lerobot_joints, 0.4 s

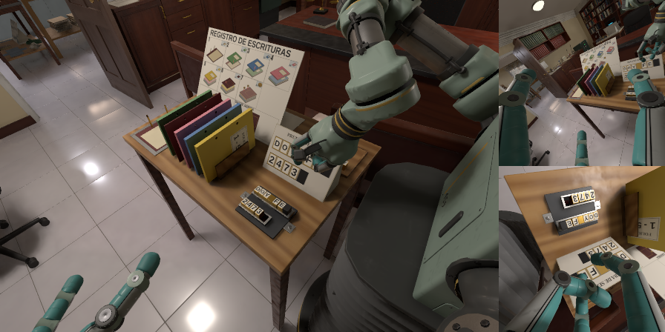R joints 114 11 -88 134 -124 113 -44, 351 -12 1001, 39 -3 -92, 58 -77 27, 36, tips 0 29 102, 21 12 146, -21 12 147. L joints 28 58 30 102 -89 98 -151, 433 389 1175, 54 -84 -7, -84 -54 -3, 142, tips 0 82 147, 71 -41 147, -71 -41 147. Torso joints 290. Camera 211 345 1411, 46 -51 -73, -80 -60 -8
{"right_j1.pos": 114.1, "right_j2.pos": 11.1, "right_j3.pos": -88.1, "right_j4.pos": 133.8, "right_j5.pos": -123.9, "right_j6.pos": 112.7, "right_j7.pos": -44.1, "right_grip.pos": 25, "right_thumb_x.pos": 0.0, "right_thumb_y.pos": 28.9, "right_thumb_z.pos": 102.2, "right_index_x.pos": 21.2, "right_index_y.pos": 11.8, "right_index_z.pos": 146.4, "right_middle_x.pos": -21.2, "right_middle_y.pos": 12.1, "right_middle_z.pos": 147.1, "left_j1.pos": 28.2, "left_j2.pos": 57.6, "left_j3.pos": 29.6, "left_j4.pos": 101.7, "left_j5.pos": -88.6, "left_j6.pos": 98.4, "left_j7.pos": -150.7, "left_grip.pos": 100, "left_thumb_x.pos": 0.0, "left_thumb_y.pos": 82.0, "left_thumb_z.pos": 146.6, "left_index_x.pos": 71.1, "left_index_y.pos": -41.0, "left_index_z.pos": 146.5, "left_middle_x.pos": -71.1, "left_middle_y.pos": -41.0, "left_middle_z.pos": 146.5, "t1.pos": 289.9}

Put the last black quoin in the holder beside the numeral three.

{"right_j1.pos": 109.0, "right_j2.pos": 37.8, "right_j3.pos": -81.1, "right_j4.pos": 138.1, "right_j5.pos": -122.8, "right_j6.pos": 117.1, "right_j7.pos": -24.5, "right_grip.pos": 25, "right_thumb_x.pos": 0.0, "right_thumb_y.pos": 28.8, "right_thumb_z.pos": 102.3, "right_index_x.pos": 21.3, "right_index_y.pos": 11.9, "right_index_z.pos": 146.3, "right_middle_x.pos": -22.0, "right_middle_y.pos": 12.2, "right_middle_z.pos": 147.4, "left_j1.pos": 28.2, "left_j2.pos": 57.7, "left_j3.pos": 29.6, "left_j4.pos": 101.5, "left_j5.pos": -88.5, "left_j6.pos": 98.5, "left_j7.pos": -150.9, "left_grip.pos": 100, "left_thumb_x.pos": 0.0, "left_thumb_y.pos": 82.0, "left_thumb_z.pos": 146.6, "left_index_x.pos": 71.1, "left_index_y.pos": -41.0, "left_index_z.pos": 146.5, "left_middle_x.pos": -71.1, "left_middle_y.pos": -41.0, "left_middle_z.pos": 146.5, "t1.pos": 289.6}
